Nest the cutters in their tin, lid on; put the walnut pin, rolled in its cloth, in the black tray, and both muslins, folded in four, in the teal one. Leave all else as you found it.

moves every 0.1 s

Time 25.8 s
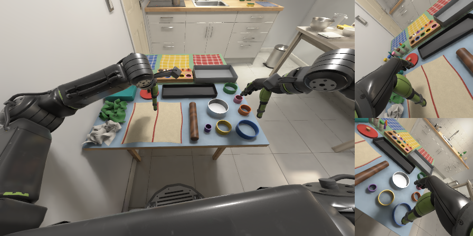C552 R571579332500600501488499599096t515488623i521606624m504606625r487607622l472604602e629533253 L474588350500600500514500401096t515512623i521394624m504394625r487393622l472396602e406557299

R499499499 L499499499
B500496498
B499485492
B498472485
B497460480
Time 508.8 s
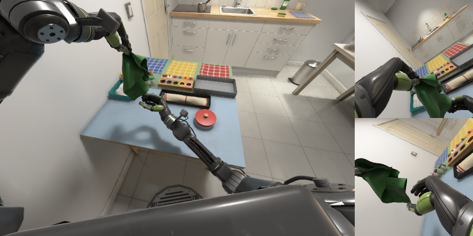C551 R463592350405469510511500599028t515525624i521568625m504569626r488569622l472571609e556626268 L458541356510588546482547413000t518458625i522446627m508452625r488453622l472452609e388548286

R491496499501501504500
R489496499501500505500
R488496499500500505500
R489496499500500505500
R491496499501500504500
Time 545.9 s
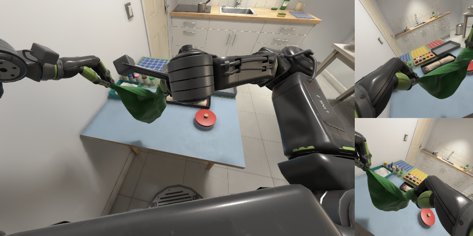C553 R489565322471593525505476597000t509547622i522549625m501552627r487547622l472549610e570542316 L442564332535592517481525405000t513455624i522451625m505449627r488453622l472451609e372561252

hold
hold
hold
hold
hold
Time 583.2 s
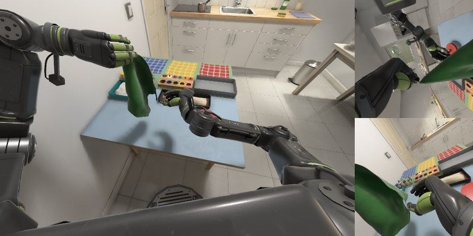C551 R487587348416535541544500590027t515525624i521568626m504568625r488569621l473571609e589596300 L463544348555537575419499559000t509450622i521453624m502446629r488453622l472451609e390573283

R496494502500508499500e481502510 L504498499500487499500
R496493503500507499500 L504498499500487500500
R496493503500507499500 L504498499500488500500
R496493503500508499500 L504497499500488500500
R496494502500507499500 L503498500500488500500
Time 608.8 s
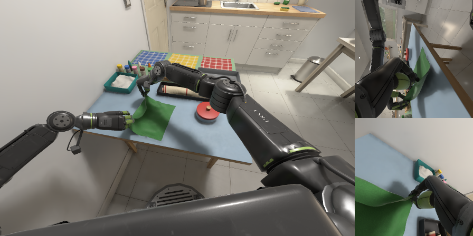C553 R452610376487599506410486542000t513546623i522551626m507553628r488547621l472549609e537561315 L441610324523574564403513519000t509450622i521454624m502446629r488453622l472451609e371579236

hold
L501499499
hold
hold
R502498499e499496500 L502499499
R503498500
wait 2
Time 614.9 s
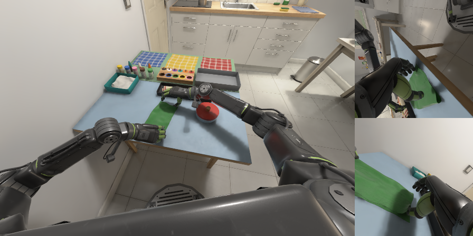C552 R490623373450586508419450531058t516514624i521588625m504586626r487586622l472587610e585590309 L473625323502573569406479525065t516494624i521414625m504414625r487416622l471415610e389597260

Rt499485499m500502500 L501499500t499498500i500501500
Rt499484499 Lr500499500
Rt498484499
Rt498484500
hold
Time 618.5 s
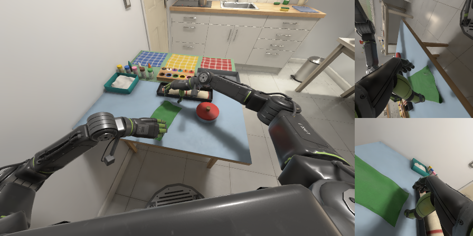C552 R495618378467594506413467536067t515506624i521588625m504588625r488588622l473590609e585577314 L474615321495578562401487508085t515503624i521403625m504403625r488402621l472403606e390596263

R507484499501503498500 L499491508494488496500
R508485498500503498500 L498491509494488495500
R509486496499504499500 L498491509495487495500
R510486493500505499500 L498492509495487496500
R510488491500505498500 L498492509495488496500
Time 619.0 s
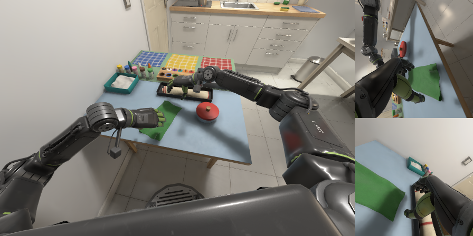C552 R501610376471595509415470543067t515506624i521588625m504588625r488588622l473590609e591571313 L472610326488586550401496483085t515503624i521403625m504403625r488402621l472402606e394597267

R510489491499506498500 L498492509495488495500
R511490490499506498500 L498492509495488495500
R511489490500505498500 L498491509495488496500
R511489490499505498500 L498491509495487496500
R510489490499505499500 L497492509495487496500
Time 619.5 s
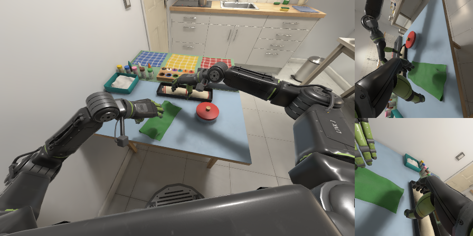C552 R507604371475596511419473553067t515506624i521588625m504588625r488588622l473590609e599565310 L471606331486592538408502460085t515503624i521403625m504403625r488402621l472402606e397597272

R510490490499505498500 L497492509495488495500
R510490490499505498500 L498493509494488495500
R511489490500506498500 L499495509494488496500
R511489490500506498500 L499497510495488496500
R510490490499505498500 L499499511495487495500
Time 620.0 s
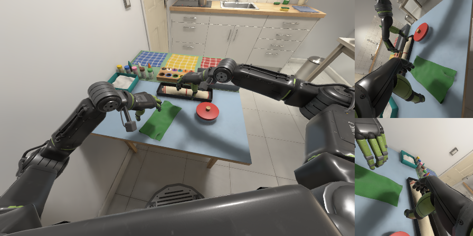C552 R512600367479597513424476561067t515506624i521588625m504588625r488588622l473590609e605561306 L470604336487596526419504442085t515503624i521403625m504403625r488402621l472402606e401596276

R510490490499505498500 L499501511495487495500
R510489490500505498500 L499502511495488496500
R511489490499505498500e509492493 L500502511495488496500
R510489490499505499500e507492494 L500502510495488495500
R510489490500506498500e507491494 L500502510495487495500
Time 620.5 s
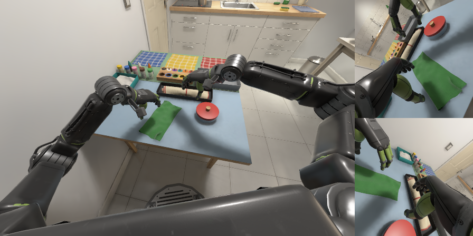C552 R519594362484598513431479569067t515506624i521588625m504588625r488588622l473590609e610557302 L470606342492599511437504422085t515503624i521403625m504403625r488402621l472402606e406597280

R510490490499506498500e508493493 L499502511495487496500
R510490491499505498500 L499501510495489496500
R508491492499504499500 L499501509496490496500
R506493493500504499500 L500501507496491497500
R505493494500503499500 L499500505497493498500
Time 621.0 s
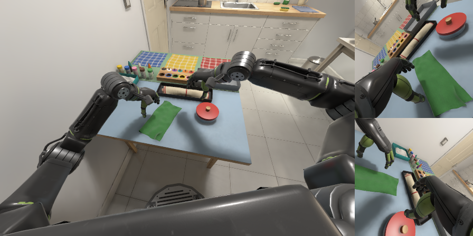C552 R523591358487598514436481575067t515506624i521588625m504588625r488588622l473590609e613554299 L470608347497600502453500412085t515503624i521403625m504403625r488402621l472402606e410598282

R504495495500502499500 L499500504498495498500
R503496496 L499500502499497498500
R501498497500501499500 L500499501500498499500
L500499500500499500500
R499499499 L499499499
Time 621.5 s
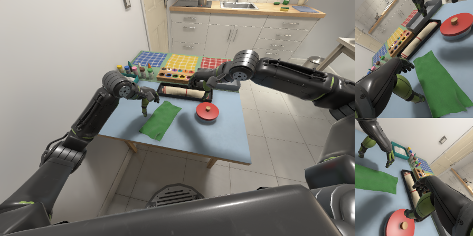C552 R525589357489598514438482577067t515506624i521588625m504588625r488588622l473590609e614554298 L470608349499600500458499409085t515503624i521403625m504403625r488402621l472402606e411598283

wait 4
L499499498
hold
hold
hold
L500500499t500488500i500512500m500512500r500512500l500508503
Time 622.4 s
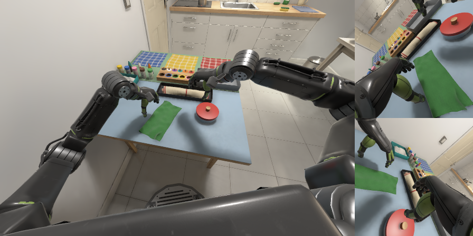C552 R525589357489598514438482577067t515506624i521588625m504588625r488588622l473590609e614554298 L470608348499600500458499409085t515503624i521403625m504403625r488402621l472402606e411598283

L502502499
L504505499t500493500i500506500m500506500r500506500l500506502
L505507500500501500500t500490500i500504500m500502500r500503500l500505501
L506509500t500498500i500502500m500502500
L508511500t501488500i500507500m500504500
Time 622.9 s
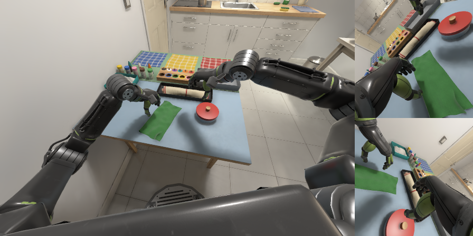C552 R525589357489598514438482577067t515506624i521588625m504588625r488588622l473590609e614554298 L472611349499600500457499410059t515489625i521415626m504414625r488414621l472413609e412600283

L510513499501501499500t500502500i500501500m500502500
L511514500i500499500
L510516500501501500500
L509516500
L507516499
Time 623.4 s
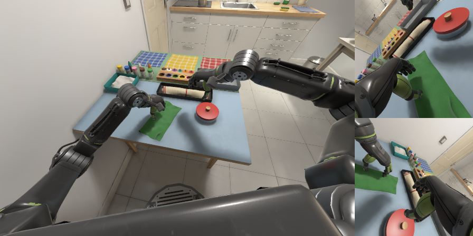C552 R525589357489598514438482577067t515506624i521588625m504588625r488588622l473590609e614554298 L477619349499600501456500410059t515490625i521416626m504416625r488414621l472413609e416604281

L504514499
L501511499
L500508499
L499506499
L499504499
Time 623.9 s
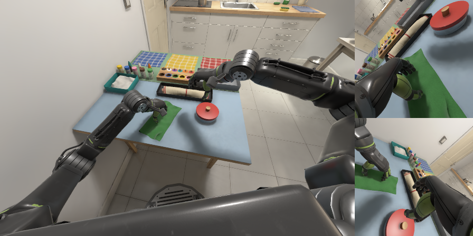C552 R525589357489598514438482577067t515506624i521588625m504588625r488588622l473590609e614554298 L479626349499600501456500410059t515490625i521416626m504416625r488414621l472413609e417606279

hold
L500500499
hold
hold
hold
L499501499
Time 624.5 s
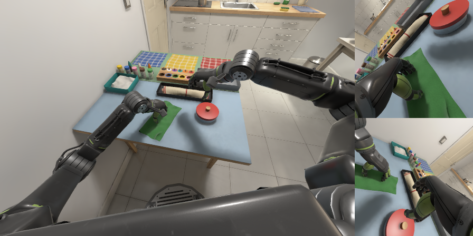C552 R525589357489598514438482577067t515506624i521588625m504588625r488588622l473590609e614554298 L479627349499600501456500410059t515490625i521416626m504416625r488414621l472413609e417607279

L499503499
L499505499
L499505499
L499505499
L499507499m499499500
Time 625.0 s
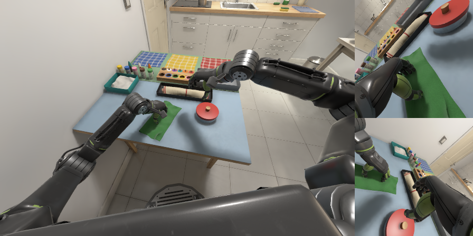C552 R525589357489598514438482577067t515506624i521588625m504588625r488588622l473590609e614554299 L479629349500600502456501410060t515491624i521416626m504417625r488414621l472413609e416607278

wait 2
Lm500498501
L499506498
Lt501499500
Li500498500
Lm500497501
hold
Lt501494500i500504500m500504500r500506500l500505500
Li500505500m500505500r500511500
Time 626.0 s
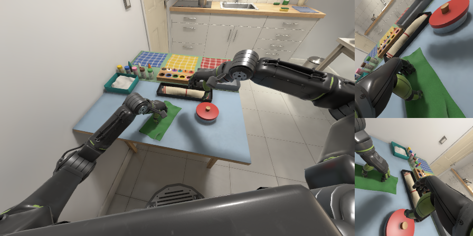C552 R525589357489598514438482577067t515506624i521588625m504588625r488588622l473590609e614554299 L479629350500600502456501410058t515490624i521417625m504417625r488418622l472416609e417607278

Lr500505500l500505500
Li500505500m500505500r500505500l500505500
L498506498t500495500i500505500m500505500
Lt500495500m500505500
L498506498499500500500t501500500i500505500
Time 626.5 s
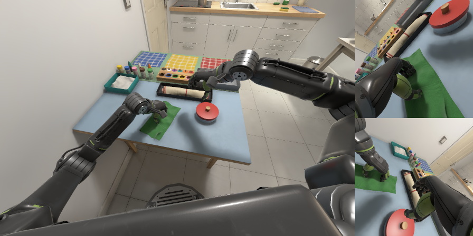C552 R525589357489598514438482577067t515506624i521588625m504588625r488588622l473590609e614554299 L479629350500600502456501410050t514488624i521421625m504424625r488425622l472422609e417607278

Lt501492500m500501500r500503500l500503500
Lt502476497i500511499m500505499l500504500
Lt503462490i500519496m500509497r500503500
Lt504461487i500521495m500512497r500504500l500504500
Lt502481493m500510498r500508500l500507500
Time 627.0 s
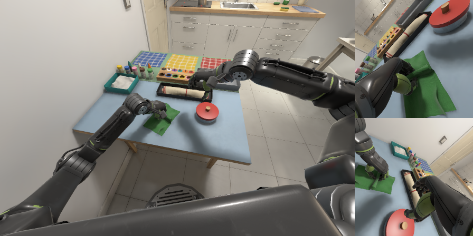C552 R525589357489598514438482577067t515506624i521588625m504588625r488588622l473590609e614554299 L479630350500600501456501410001t517453616i521439622m504435622r488429622l472428609e416608278

L499504498t500502502i500504500m500505501r500509500l500509500
L499505497t499508505i500502502r500508500l500508500
L499506497t499510505i500500502m500501502r500505500l501506500
Lt499508504m500501502r500505500l501504500
L498507497t499506502l500504500
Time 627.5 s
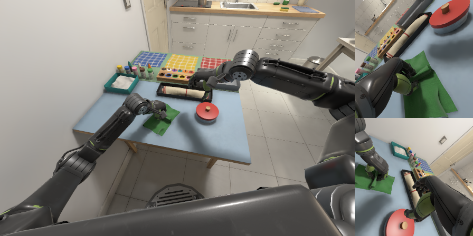C552 R525589357489598514438482577067t515506624i521588625m504588625r488588622l473590609e614554299 L479629350500600502456502410008t516463622i521441623m504440624r488440622l473438609e416608278

Lt499505501r500503500
Lt499505501m500500501r500502500l500502500
Lt499505502i500497502
Lt500505502
Li500496502
Lt500497499i500501500m500502500r500501500l500501500
L498507497t502484495i500507498m500506499r500502500
L498506497t503472487i500514494m500509497l500501500
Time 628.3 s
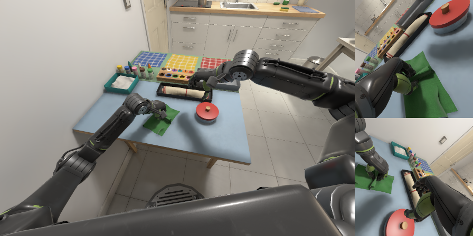C552 R525589357489598514438482577067t515506624i521588625m504588625r488588622l473590609e614554299 L479629350500600502456502410001t516459621i521444623m504443624r488444622l472442609e416608278

L498505497t504472486i499515494m501509497l500502500
L498504497t504473486i499515494r500502500
Lm501508497l500502500
Lt504472485i500517493m500509496r500502500l500502500
Lm500510496r500502500l500502500
Li500518493r500502500l500502500
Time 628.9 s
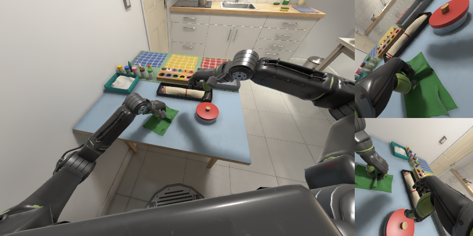C552 R525589357489598514438482577067t515506624i521588625m504588625r488588622l473590609e614554299 L479629350500600502456502410000t516458622i520444624m505444624r488446622l472445609e416607278

Lt504471484r500502500
L499504498m500510496l500501500
Lt503470484m500511496r500502499l500501500
L500504497t503469483i496518492l500501500
Lr500502500l500502500
Lt503468483m500511495r500502500
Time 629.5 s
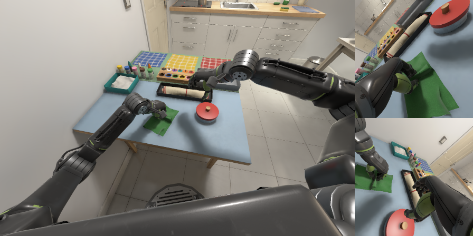C552 R525589357489598514438482577067t515506624i521588625m504588625r488588622l473590609e614554299 L479629350500600502456501410000t517459622i523445624m504446625r488449622l472447609e417607278

Li498519492
hold
Li500520491
Lr500501500
L498503498t506467482l500501500
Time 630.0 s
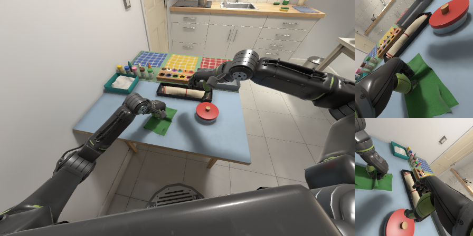C552 R525589357489598514438482577067t515506624i521588625m504588625r488588622l473590609e614554299 L479629350500600502456501410000t515459622i517445625m503447624r488450622l472448609e416607278

L498502498
L499499498
L499495498i502521491m502510495
L499491498
L499487498500501499500m501511495
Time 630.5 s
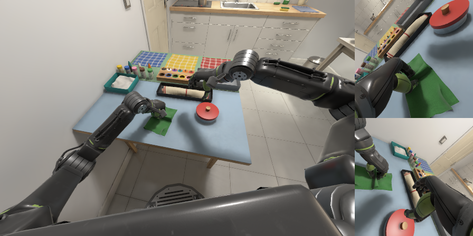C552 R525589357489598514438482577067t515506624i521588625m504588625r488588622l473590609e614554298 L479628349500600501456501410000t515459623i519444625m504447625r488451622l472449609e416607278

L500486498r500501500
L500486499
L500488499
L499490499t504466482
L499492499
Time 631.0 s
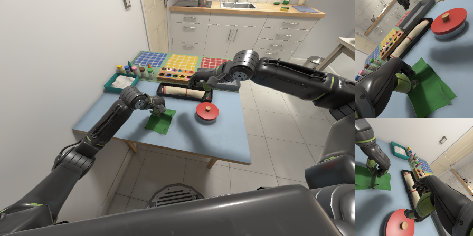C552 R525589357489598514438482577067t515506624i521588625m504588625r488588622l473590609e614554298 L479621349501600501455501411000t516459623i519445625m504447625r488452622l472449609e416604281

L499495499i500522490l501501500
L499497499t505466481m501512494r500501500
hold
Ll500501500
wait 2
L499498499
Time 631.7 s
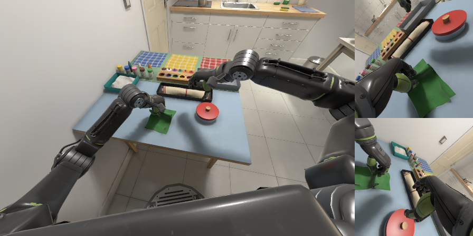C552 R525589357489598514438482577067t515506624i521588625m504588625r488588622l473590609e614554298 L479620349501600501455501411000t517459623i522445626m503447625r488452622l473451609e416604281

L499497499
L500495499
L500493499
L499491499
L499490499
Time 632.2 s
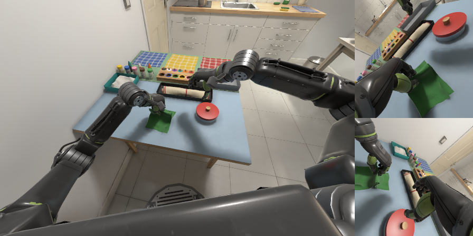C552 R525589357489598514438482577067t515506624i521588625m504588625r488588622l473590609e614554298 L479617349501600501455501411000t517459623i522445626m503447625r488452622l473451609e416603282

L499488499
L500486499
L499485499
L499485499
L499485499
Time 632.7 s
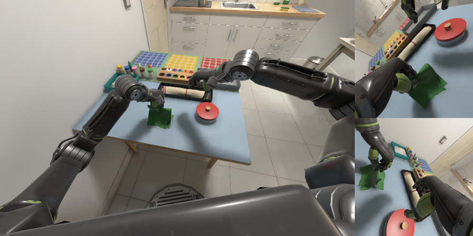C552 R525589357489598514438482577067t515506624i521588625m504588625r488588622l473590609e614554298 L479611349501600501455501411000t517459623i522445626m503447625r488452622l473451609e417600285

L499485499
L499485500500498500500
L499486500501496500500
L498486500501494499500
L497486500501494499500
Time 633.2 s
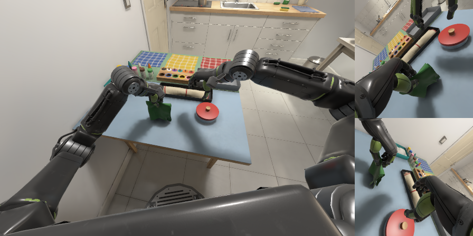C552 R525589357489598514438482577067t515506624i521588625m504588625r488588622l473590609e614554298 L479603349501600502459502409000t517459623i522445626m503447625r488452622l473451609e418597288

L498485501500494500500
L498485501500494500500
L498487500501494500500
L498489500501495500500
L498491500500496500500
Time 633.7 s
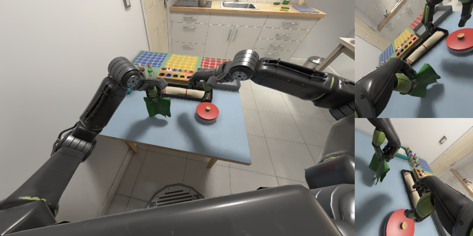C552 R525589357489598514438482577067t515506624i521588625m504588625r488588622l473590609e614554298 L478596350501600503470503405000t517459623i522445626m503447625r488452622l473451609e420594291

L498493500500497500500
L499495499
L499496499500499500500
hold
hold
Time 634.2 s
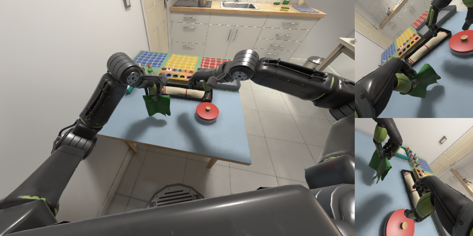C552 R525589357489598514438482577067t515506624i521588625m504588625r488588622l473590609e614554298 L477594350501600502473503404000t517459623i522445626m503447625r488452622l473451609e420592292

hold
Lr500501500
hold
hold
hold
hold
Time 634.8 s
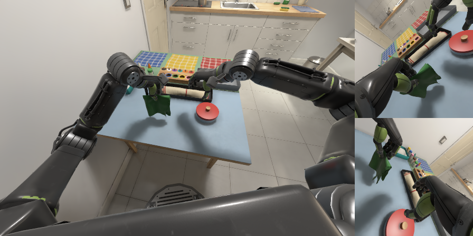C552 R525589357489598514438482577067t515506624i521588625m504588625r488588622l473590609e614554298 L477594350501600502473503404000t517459623i522445626m503447625r488453622l473451609e420592292

B506498495
B519493484
B532488472
B539485466
B540484466
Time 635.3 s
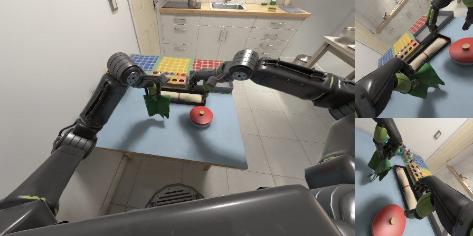C552 R526588359490598514440482578067t515506624i521588625m504588625r488588622l473590609e614552299 L479592354501600503471503404000t517459623i522445626m503447625r488453622l473451609e421591297

B534487471
B521492481
L498495493t504466481
hold
hold
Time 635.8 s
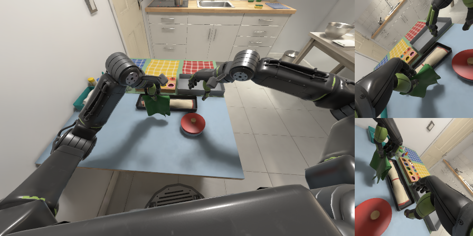C553 R522587353489598514439482577067t515506624i521588625m504588625r488588622l473590609e610552294 L474591347501600503473503404000t517459623i522444626m503447625r488453622l473451609e416590289

hold
R500503505499500500500 L501502505500500500500
R500501503
hold
hold
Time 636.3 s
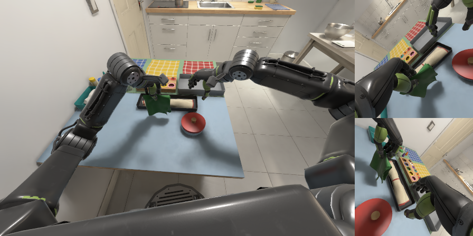C553 R524585354489598513438483577067t515506624i521588625m504588625r488588622l473590609e613549294 L477589348501600503473503404000t517459623i522444626m503447625r488453622l473451609e419588289

hold
hold
hold
hold
hold
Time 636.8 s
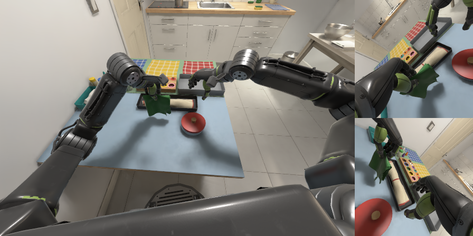C553 R524585354489598514438482577067t515506624i521588625m504588625r488588622l473590609e613549295 L477589348501600503473503404000t517459623i522444626m503447625r488453622l473451609e419588289

hold
hold
hold
hold
hold
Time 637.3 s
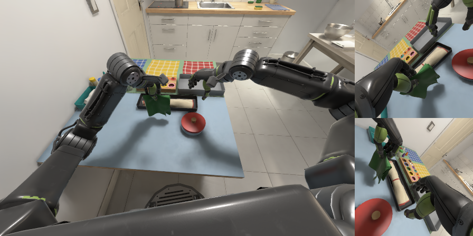C553 R524585354489598514438482577067t515506624i521588625m504588625r488588622l473590609e613549295 L477589348501600503473503404000t517459623i522444626m503447625r488453622l473451609e419588289

hold
hold
hold
hold
hold
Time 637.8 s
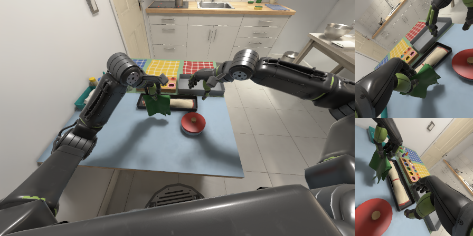C553 R524585354489598514438482577067t515506624i521588625m504588625r488588622l473590609e613549295 L477589348501600503473503404000t517459623i522444626m503447625r488453622l473451609e419588289

hold
hold
hold
hold
hold
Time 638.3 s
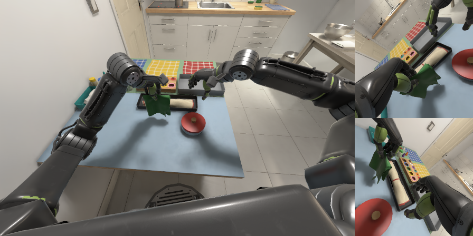C553 R524585354489598514438482577067t515506624i521588625m504588625r488588622l473590609e613549295 L477589348501600503473503404000t517459623i522444626m503447625r488453622l473451609e419588289

hold
hold
hold
hold
L496499499
L493499499
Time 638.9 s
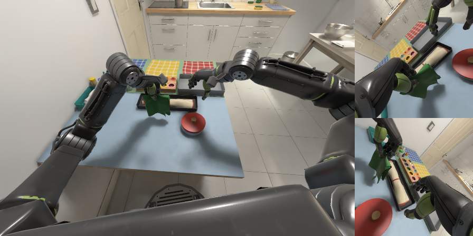C553 R524585354489598514438482577067t515506624i521588625m504588625r488588622l473590609e613549295 L476589348501600503473503404000t517459623i522444626m503447625r488453622l473451609e419588289

L488498499
L484498498500500501500
L479498498
L474497498501500501500
L469497498
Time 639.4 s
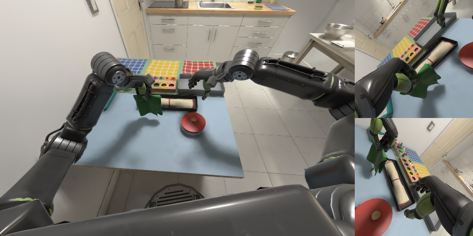C553 R524585354489598514438482577067t515506624i521588625m504588625r488588622l473590609e613549295 L465588347500600504473504404000t517459623i522444626m503447625r488453622l473451609e412588286

L466497498500500501500
L464497498500499502500
L464497498
L464497499501500501500
L464497499501500501500
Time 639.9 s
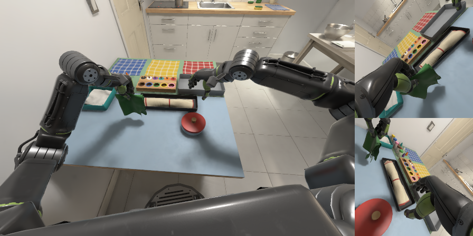C553 R524585354489598514438482577067t515506624i521588625m504588625r488588622l473590609e613549295 L445587347497600505474504404000t517459623i522444626m503447625r488453622l473451609e401587279

L464497498500500502500
L464497498500500502500
L464497499
L465497499501499501500
L465497499501499502500
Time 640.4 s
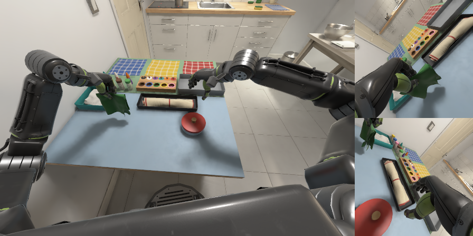C553 R523587350489598514438482576067t515506624i521588625m504588625r488588622l473590609e612552292 L426589342495600505475504403000t517459623i522444626m503447625r488453622l473451609e390587266

L465498499
L465499499500501501500
L464499499500501502500
L464499500501500502500
L465499500
